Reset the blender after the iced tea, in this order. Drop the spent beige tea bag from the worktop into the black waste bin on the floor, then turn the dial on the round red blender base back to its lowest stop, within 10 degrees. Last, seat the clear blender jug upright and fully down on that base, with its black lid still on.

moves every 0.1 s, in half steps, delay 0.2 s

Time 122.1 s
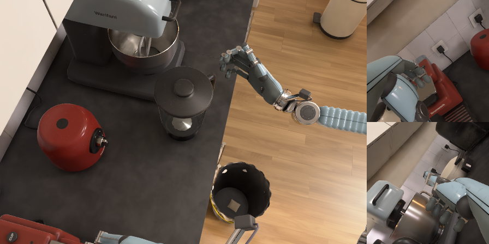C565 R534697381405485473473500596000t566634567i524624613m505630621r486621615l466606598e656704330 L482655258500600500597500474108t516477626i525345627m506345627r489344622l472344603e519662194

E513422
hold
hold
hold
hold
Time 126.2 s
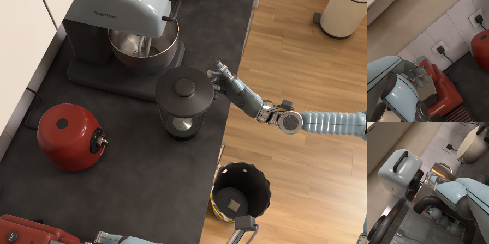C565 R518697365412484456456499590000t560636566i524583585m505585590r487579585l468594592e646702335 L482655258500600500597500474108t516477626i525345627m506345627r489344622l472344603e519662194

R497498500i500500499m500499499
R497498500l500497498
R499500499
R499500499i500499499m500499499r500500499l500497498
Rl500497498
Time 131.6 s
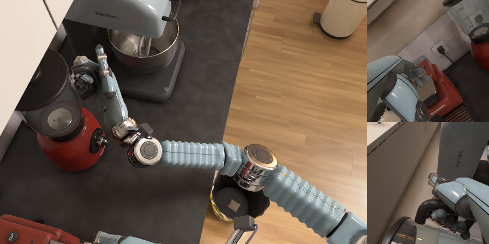C565 R440654351417445489490496599000t556637565i523574574m506580578r487578572l469581581e549707315 L482655258500600500597500474108t516477626i525345627m506345627r489344622l472344603e519662194

R502502496
Ri500500499
R500500497
R500500500
hold
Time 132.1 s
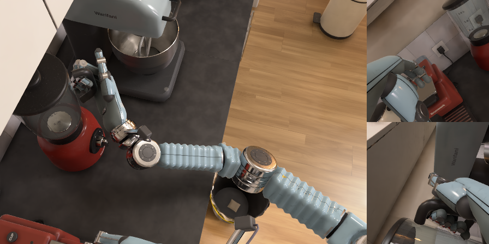C565 R439656350417445489489497599000t556637565i523573574m506580578r487578572l469581581e548708314 L482655258500600500597500474108t516477626i525345627m506345627r489344622l472344603e519662194

hold
R501494499
R501488499
R501486504i500500499
R501486507
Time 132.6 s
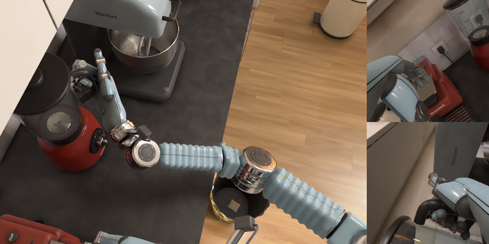C565 R439656351417445489489497599000t556637565i523573573m506580578r487578572l469581581e548708314 L482655258500600500597500474108t516477626i525345627m506345627r489344622l472344603e519662194

R501486507
R500492506i500500499
R501498501t501500500
R501502499
R503500497
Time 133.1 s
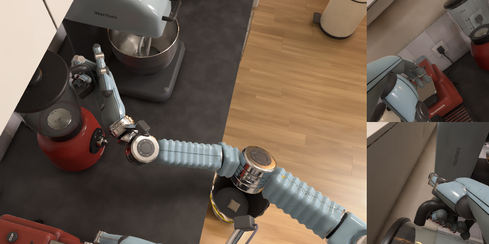C565 R438655353417445489489497599000t556637565i523572573m506580578r487578572l469581581e547707313 L482655258500600500597500474108t516477626i525345627m506345627r489344622l472344603e519662194

R502500496
R500500497
hold
L501498499
hold
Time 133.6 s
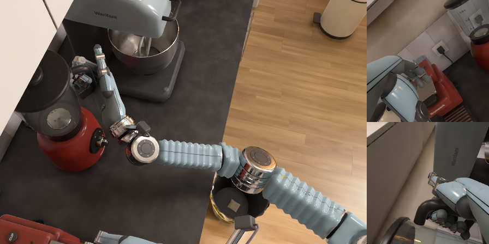C565 R438656353417445489489497599000t557637565i523572573m506580578r487578572l469581581e548707313 L482655258500600500597500474108t516477626i525345627m506345627r489344622l472344603e519662194

R504502499501500501500
Rt502499501i500504510m500503511r500502512l500503504
Rt506497502i500526532m500521532r500516531l499513512
Rt508496502i501545537m500539538r500534538l498521515
Rt507497502i501544527m500546529r499533527l497521512
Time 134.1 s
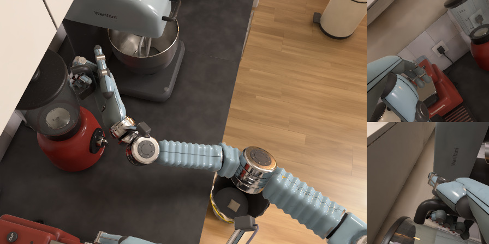C565 R438656353417445489489496599000t558637565i523573579m506581584r487578579l469582583e548708313 L482655258500600500597500474108t516477626i525345627m506345627r489344622l472344603e519662194

R501496499i501533510r499522511l499514506
Ri501516502r499515503
Ri500505500r499510503l500502500
Rr500507502
R506498500r500502501
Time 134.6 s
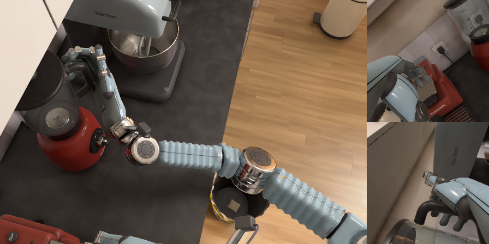C565 R439656353417445489489496599000t566633568i524625613m506629620r486617613l467606598e548708313 L482655258500600500597500474108t516477626i525345627m506345627r489344622l472344603e519662194

R513498505i500499500
R522498509
R532498511
R541498511
R548498513e544508541
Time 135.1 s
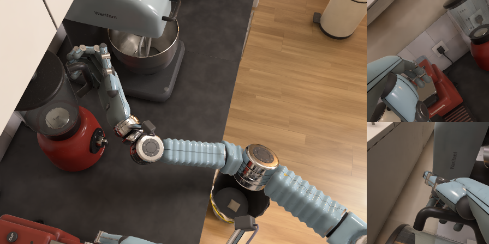C565 R442656354417445489489497599000t566633568i524624613m506629620r486621615l466606598e550709316 L482655258500600500597500474108t516477626i525345627m506345627r489344622l472344603e519662194

R553498513
R559498514
R565498511
R566498507
R566498504
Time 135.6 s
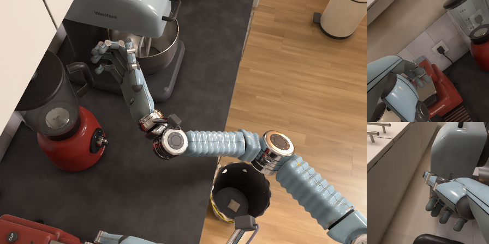C565 R456656358417445489489497599000t566633568i524624613m506629620r486621615l466606598e562712326 L482655258500600500597500474108t516477626i525345627m506345627r489344622l472344603e519662194

R562498500e560494532
R548496499
R531498498
R514498501
hold
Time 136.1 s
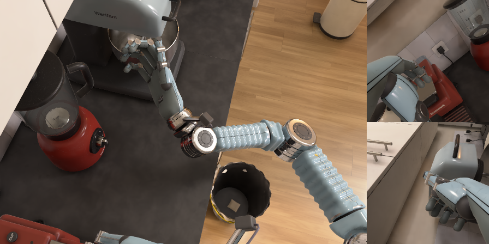C565 R472656359417445489489497599000t566633568i524624613m506629620r486621615l466606598e578712335 L482655258500600500597500474108t516477626i525345627m506345627r489344622l472344603e519662194

R501498499
hold
hold
hold
hold
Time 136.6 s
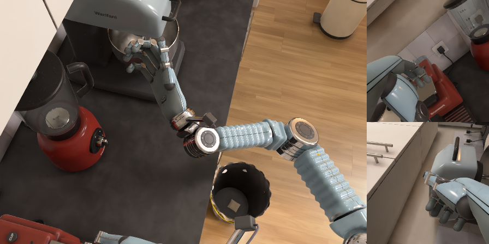C565 R473656358417445489489496599000t566633568i524624613m506629620r486621615l466606598e580712336 L482655258500600500597500474108t516477626i525345627m506345627r489344622l472344603e519662194

hold
hold
hold
hold
hold
